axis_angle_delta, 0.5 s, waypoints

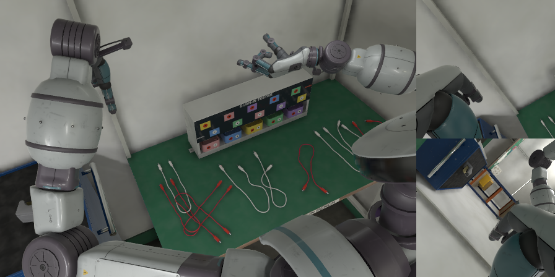R 728 -120 537, 90 40 19, -37 91 -17, 83, tips 21 -14 152, 22 125 154, 8 55 93. L 687 376 605, 0 0 -100, -100 0 0, 84, tips 22 14 152, 22 -126 154, 8 -55 93. Base. Camera -124 405 1190, 64 -25 -73, -43 -90 -8

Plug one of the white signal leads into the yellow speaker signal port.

right position: 2.8 -8.0 -10.0; rotation: 0.64 0.72 -0.29 59.5; gripper: 8.3; thumb: 0.0 0.0 0.0; index: 0.0 0.4 -0.2; middle: 0.0 -0.1 0.0
left position: -0.1 0.1 0.0; rotation: 0.40 -0.72 0.57 0.3; thumb: 0.0 0.0 0.0; index: 0.0 -0.4 -0.2; middle: 0.0 0.1 0.0
base: 0.0 0.0 0.0
